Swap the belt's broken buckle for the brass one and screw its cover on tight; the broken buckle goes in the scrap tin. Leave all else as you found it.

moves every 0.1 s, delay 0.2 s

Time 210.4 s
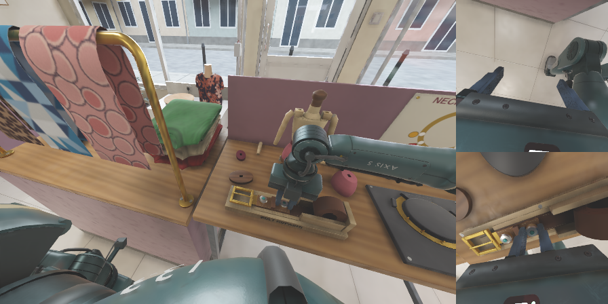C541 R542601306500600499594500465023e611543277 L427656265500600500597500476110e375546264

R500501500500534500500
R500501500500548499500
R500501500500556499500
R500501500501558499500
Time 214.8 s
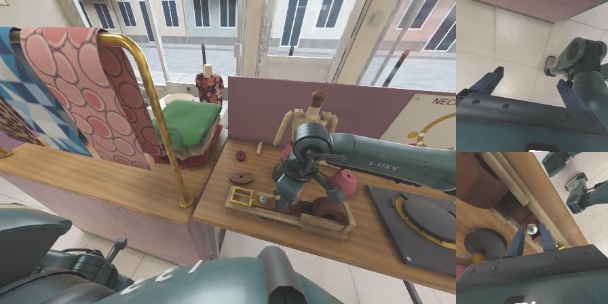C541 R542599306500600500444500417030e611545277 L427656265500600500597500476110e376546265

R500499500499441500500
R500500500500441500500
R500500500500441501500
R500500500500440500500
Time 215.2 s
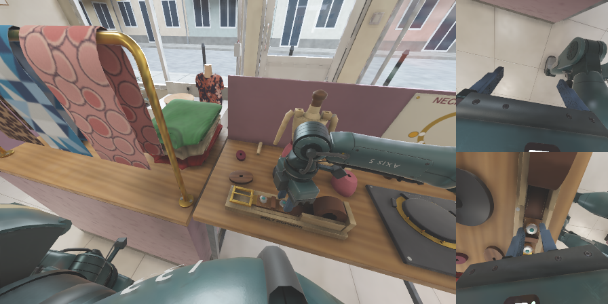C541 R542599306500600499527499404030e611543277 L427656265500600500597500476110e375546264

R500500500500441500500
R500500500500441500500
R501500500499442500500
R500500500499441500500e501495500
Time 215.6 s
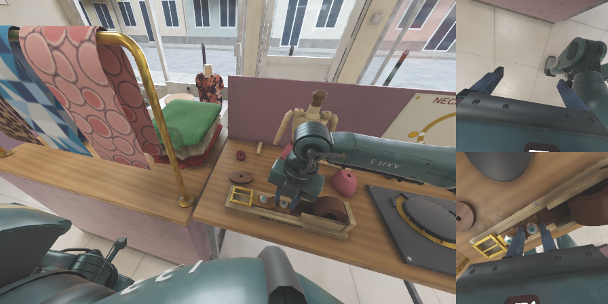C541 R542599306500600500591500459030e611543277 L427656265500600500597500476110e375546264

R500500500500440500500
R500501500500443500500
R500505500500452500500
R500508500500463500500
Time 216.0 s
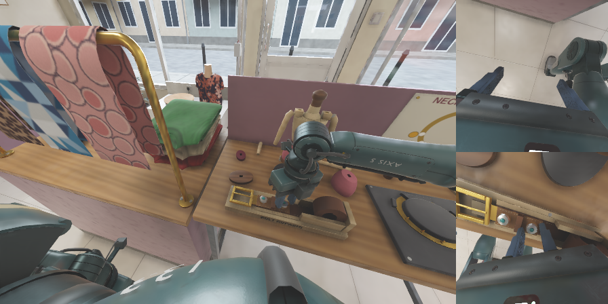C541 R542599306500600500591500542030e612542277 L427656265500600500597500476110e375546264

R500507500500479500500
R500503500
R500500500500499500500
hold
